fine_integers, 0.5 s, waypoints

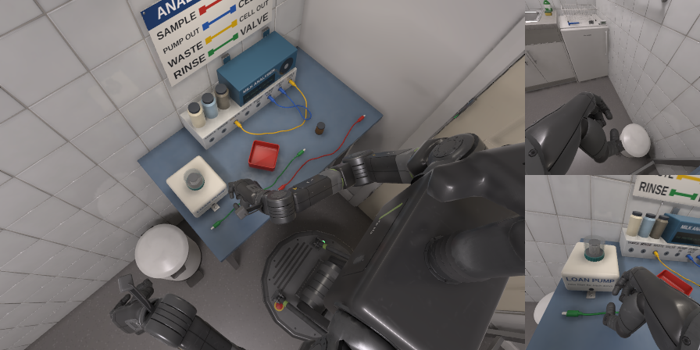R 413 47 62, 25 39 -88, 87 -49 3, 6, tips 18 32 107, 18 63 108, 6 43 74, -10 40 66, -21 39 60. L 421 383 199, 53 -28 -80, -25 -95 17, 9, tips 18 -30 107, 17 -65 108, 6 -44 74, -10 -40 66, -21 -39 60. Base. Camera 180 211 958, 22 -30 -93, -79 -61 1
41317,4741,6151,-24563,-14549,-6352,599,1768,3182,10654,1776,6254,10792,584,4309,7442,-994,4007,6595,-2100,3861,5984,42096,38336,19897,27589,-2732,8544,943,1763,-2972,10662,1748,-6476,10800,627,-4353,7447,-971,-4025,6584,-2143,-3912,5958,0,0,0

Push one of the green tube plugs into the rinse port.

40146,9631,3851,-23362,-16399,-6037,604,1771,3176,10655,1738,6261,10790,570,4330,7476,-1000,3998,6584,-2065,3859,5988,42097,38331,19887,27582,-2735,8549,954,1734,-2909,10641,1748,-6441,10795,623,-4367,7473,-972,-4103,6577,-2081,-3915,5902,-1,3,0
